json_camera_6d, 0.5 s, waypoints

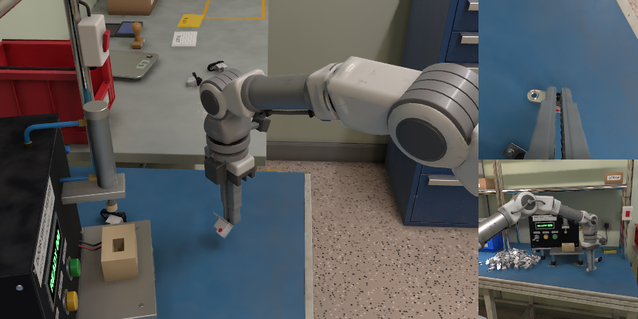R -13 97 981, 3 80 60, 68 42 -60, 5. Camera 681, 0 -83 -55
{"arm": {"position": [-0.013, 0.097, 0.981], "rotation": [0.731, -0.424, 0.535, 0.682, 0.423, -0.597], "gripper": 0.005}}

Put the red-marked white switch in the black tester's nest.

{"arm": {"position": [0.019, 0.127, 0.935], "rotation": [0.409, -0.838, 0.362, 0.813, 0.154, -0.561], "gripper": 0.000}}
